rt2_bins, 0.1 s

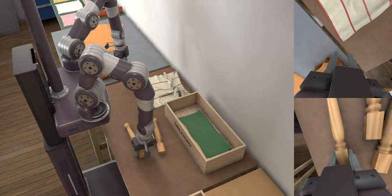R 224 -252 817, -12 19 -97, 99 2 -12, 36. L 347 343 929, 3 -1 -100, -76 -65 -1, 34. Base. Camera -5 -1073 1923, 25 71 -66, 92 -38 -6

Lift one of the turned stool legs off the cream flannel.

0 129 129 128 127 128 129 131 128 128 128 128 128 128 162 128 128 128
